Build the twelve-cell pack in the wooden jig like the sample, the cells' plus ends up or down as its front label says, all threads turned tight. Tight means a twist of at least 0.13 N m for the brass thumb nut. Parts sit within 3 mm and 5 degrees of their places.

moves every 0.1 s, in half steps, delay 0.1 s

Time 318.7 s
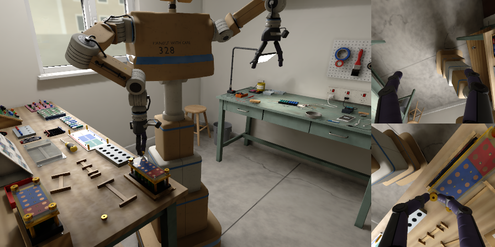C522 R455620468500600500489500401012t500486646i500515646e415517455 L591535507500600500409500459126t500575646i500426647e606460558

R499506502
R499500502
hold
hold
R499498502500546500500
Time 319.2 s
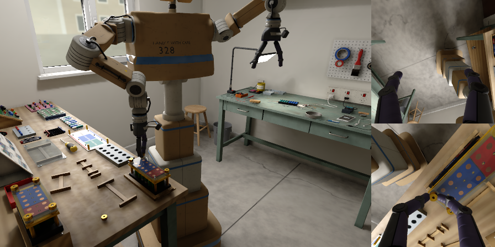C522 R456622469500600500489500401012t500486646i500515646e415519456 L591535507500600500409500459126t500575646i500426647e606460559

R499498502500592500500t500507498i500489496
R499498502500610500500e495512504
R497498501500612500500i500490496
R497498501498610499500t500506498i500491497
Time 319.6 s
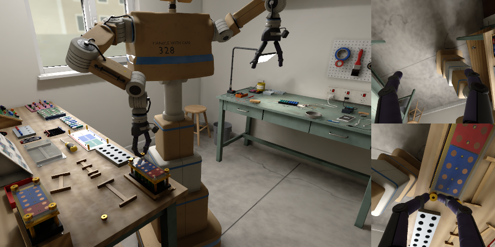C522 R456622469500600500440500420012t500486646i500515646e413520456 L591535507500600500409500459126t500575646i500426647e606460558

R497500501498610499500t500505498i500493497
R497500501500612500500t500505498i500494498
R498498499500610500500t500504498i500495498
R497498501500610500500
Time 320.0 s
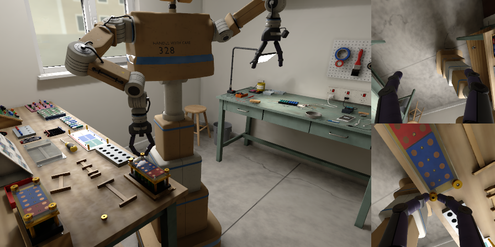C522 R456622468501600500400501490013t500485646i500515646e411524458 L591535508500600500409500459126t500575646i500426647e606460559

R497498501500612500500t500506498i500493498
R497500501500610500500t500508497i500489496e500510504
R497500501500612500500t500509497i500488496
R497498501500612500500
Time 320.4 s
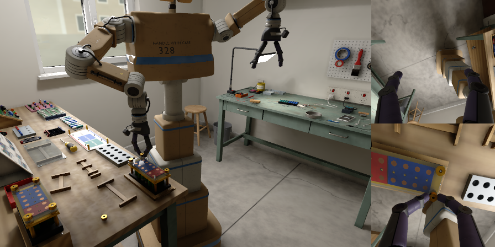C522 R455622468501600500424500565012t500485646i500515646e409527459 L591535507500600500409500459126t500575646i500426647e606460558

R496498502500610500500
R496498502500610500500t500507497i500489496
R498498503500610500500i500490496
R498498503500610500500t500506498i500492497e503506502
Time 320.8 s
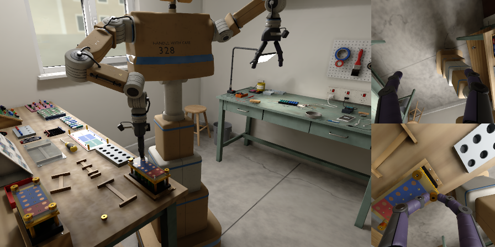C522 R455622468500600500498500600012t500486646i500515646e407530461 L591535507500600500409500459126t500575646i500426647e606460558

R498498503500610500500t500505498e505494496
R498498503500610500500
R498498503500610500500t500506498i500491497e503500499
R498498503501612498500e504496498
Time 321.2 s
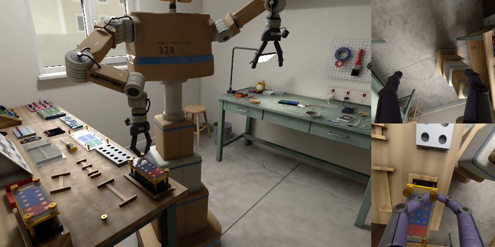C522 R455622468500600499571501571012t500486646i500515646e408531461 L591535507500600500409500459126t500575646i500426647e606460558

R498498503501610498500i500490497
R498498503500612500500e503502499
R500498504500610500500i500491497e507498497
R501498503500610500500t500504498i500491497
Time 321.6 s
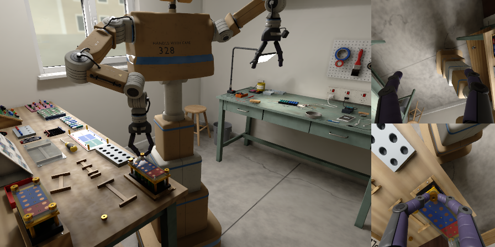C522 R455622468500600500600500495012t500486646i500515647e408531461 L590535507500600500409500459126t500575646i500426647e606460559

R501498503500606500500i500493497e504496498
R501498503500580500500t500503499i500494498
R501498503500550500500t500504499i500492497
R499498502500526500500t500507498i500488496
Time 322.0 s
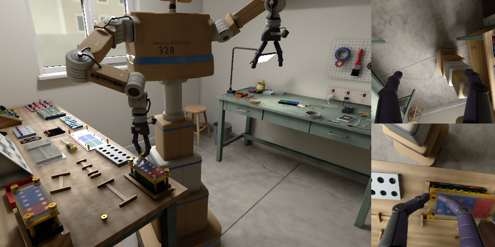C522 R455622469499600500571500430013t500486646i500515646e408530461 L590535507500600500409500459126t500575646i500426647e606460559

Rt500508497i500487495
Ri500488495
Rt500506498i500490497
Rt500504499i500493498
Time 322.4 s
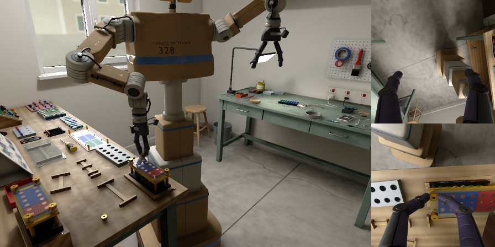C522 R455622469499600500562500422012t500486646i500515646e408531461 L591535507500600500409500459126t500575646i500426647e606460558

Rt500501499i500498499
R499498502500502500500t500499500i500501500
Rt500497500i500503500
Rt500495500i500505500
R499494502498492499500t500491500i500508500
R498492499498476499500t500493500i500505500
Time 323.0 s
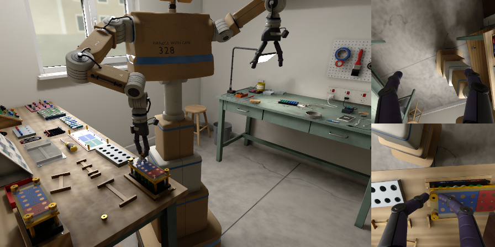C522 R455622469499600500562501421018t500483646i500518646e408531461 L591535507500600500409500459126t500575646i500426647e606460558

R498492499500442500500t500496500e505484492
R499496502500410500500e508482491
R499496502500394500500
R499496502500392500500
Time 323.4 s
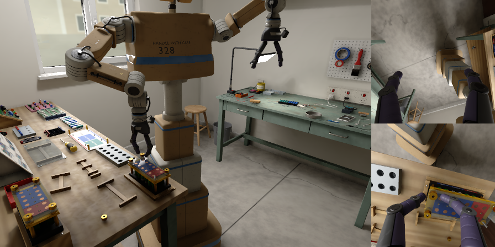C522 R455621468500600499588500452030t500476646i500523647e409528460 L590535507500600500409500459126t500575646i500426647e606460558

R499498502502390501500
R499498502500390500500
R499498502500392500500e510484492
R499498502500392500500
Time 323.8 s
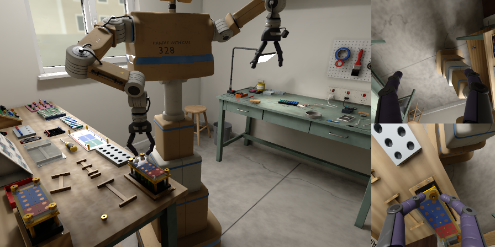C522 R455621468500600500595500530030t500476646i500523647e409526459 L591535507500600500409500459126t500575646i500426647e606460558

R501496503500390500500
R499496502500390500500
R499498502500390500500e513480491
R499498502500392500500
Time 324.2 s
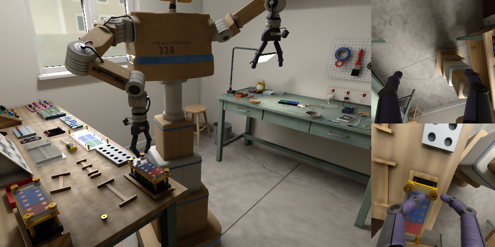C522 R455621468500600500544500590030t500476646i500523647e411523457 L591535507500600500409500459126t500575646i500426647e606460558

R499498502500390500500
R499498502500392500500
R499496502500392500500
R499496502500392500500
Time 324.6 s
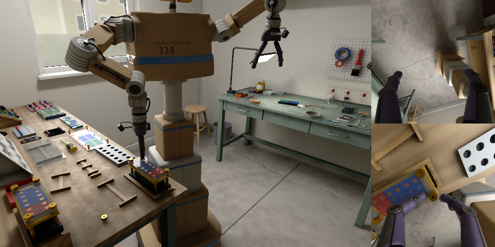C522 R455621468500600500465500594030t500476646i500523647e413519456 L591535507500600500409500459126t500575646i500426647e606460558

R499498502500390500500e513484494
R499498502500392500500
R498498503500394500500
R498498503500390500500e501496498
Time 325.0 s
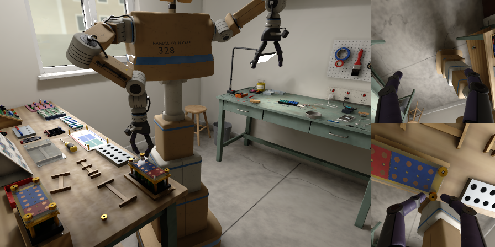C522 R455621468500600500408500539030t500476646i500523647e416516455 L591535507500600500409500459126t500575646i500426647e606460559

R499498502500392500500
R497498501500392500500e500500500
R499498502501392498500
R499498502501392498500
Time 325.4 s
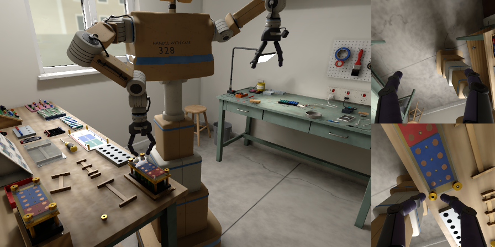C522 R455621468499600500408500461030t500476646i500523647e417516455 L591535507500600500409500459126t500575646i500426647e606460558

R499500502500394500500
R499500502500396500500
R499500502500418500500
R499500502498452499500
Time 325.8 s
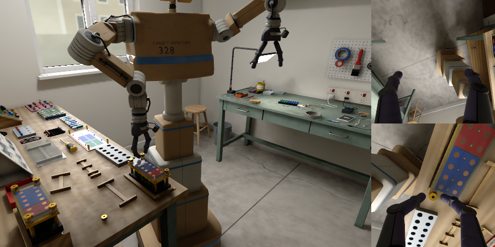C522 R455622468500600500456500410030t500476646i500523647e419513454 L590535507500600500409500459126t500575646i500426647e606460558

R497498501498478499500
R499498502500492500500
R499498502
hold
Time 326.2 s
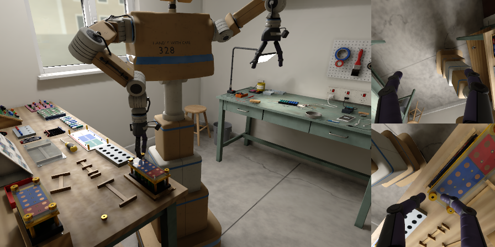C522 R455622468500600500487500401030t500476646i500523647e420513454 L590535507500600500409500459126t500575646i500426647e606460558

Rt500505500i500495500
R499500502
R499502502500498500500t500505500
R501500503500496500500t500505500i500495500
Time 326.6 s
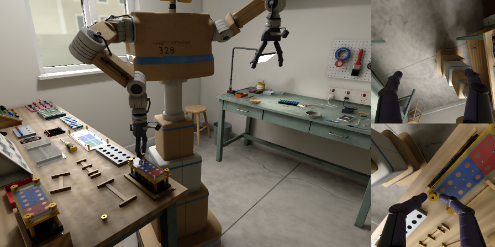C522 R455622468500600500487500401022t500481646i500519647e420513454 L591535507500600500409500459126t500575646i500426647e606460558

R500498504500496500500t500502500i500498500
Rt500505498i500493498
R497498501500498500500t500502499i500498499
Rt500505499i500493498
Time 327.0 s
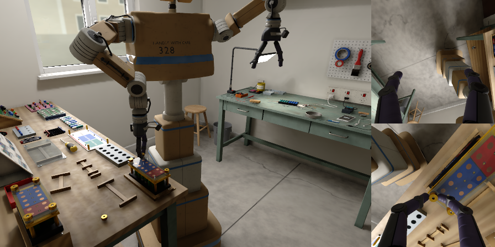C522 R455622469499600500489500401014t500485645i500516646e420513454 L591535507500600500409500459126t500575646i500426647e606460558

R499496502500508500500t500507498i500489496
R499496502500548500500t500509497i500488496
R499498502498588499500
R499498502498608499500
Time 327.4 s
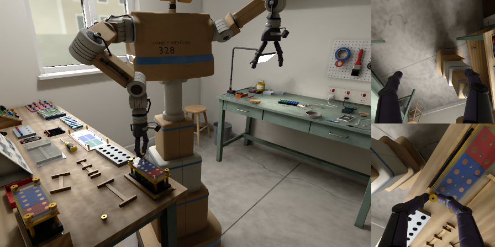C522 R455622468500600500466500406012t500485646i500514646e420514454 L591535507500600500409500459126t500575646i500426647e606460559

R499498502500608500500t500509497
R499498502500610500500
R499498502500612500500e491512504
R499498502500610500500
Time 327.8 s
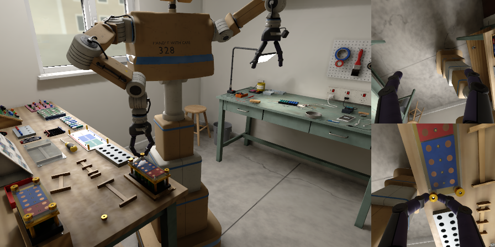C522 R456622468500600500408500460012t500486646i500514646e416518455 L591535507500600500409500459126t500575646i500426647e606460559

R499498502500610500500
R499498502498610499500t500507497i500490496
R498498503500612500500t500506497
R498498503500608500500i500491497
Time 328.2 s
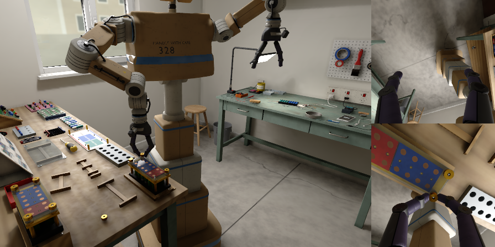C522 R456622468500600500408500540012t500486646i500515646e413521457 L591535507500600500409500459126t500575646i500426647e606460558

R499498502500612500500e495512504
R499498502500612500500t500508497i500489496
R499498502500608500500
R499498502500612500500t500508497
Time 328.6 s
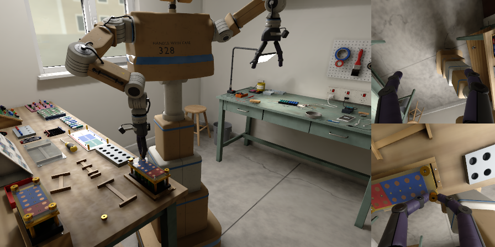C522 R455623468500600500466500594012t500485645i500514646e411524458 L591535507500600500409500459126t500575646i500426647e606460559

R499496502500612500500
R499498502500612500500
R499498502500610500500e500510504
R499496502500610500500
